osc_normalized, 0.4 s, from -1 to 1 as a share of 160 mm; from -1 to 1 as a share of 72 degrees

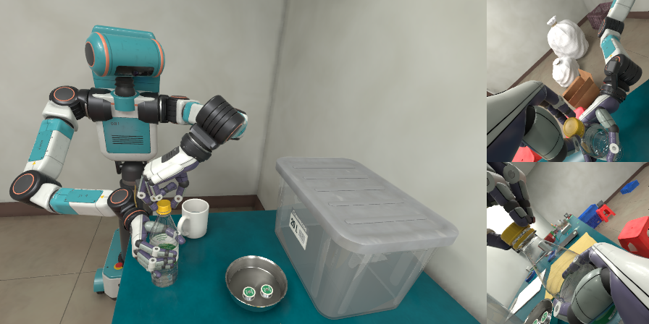R 679 178 105, 41 90 -11, 91 -42 -4, 32, tips 16 24 120, 21 70 122, 4 71 121, -12 73 119, -28 95 102. L 663 151 219, 0 -1 -100, 0 100 -1, 23, tips 14 -27 122, 23 -66 123, 6 -65 123, -8 -28 64, -17 -31 56. Camera 1163 166 541, -88 27 -40, 24 96 11

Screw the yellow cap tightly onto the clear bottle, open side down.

[0.000, 0.000, 0.000, 0.000, 0.000, 0.000, 0.63, 0.000, 0.000, 0.000, 0.000, 0.000, 0.000, 0.000, 0.000, 0.000, 0.000, 0.000, 0.000, -0.002, -0.008, 0.004, 0.000, 0.000, 0.000, 0.000, 0.000, 0.000, 0.50, -0.010, 0.144, 0.049, 0.013, -0.091, 0.023, 0.000, -0.062, 0.021, 0.000, 0.000, 0.000, 0.000, 0.000, 0.000]
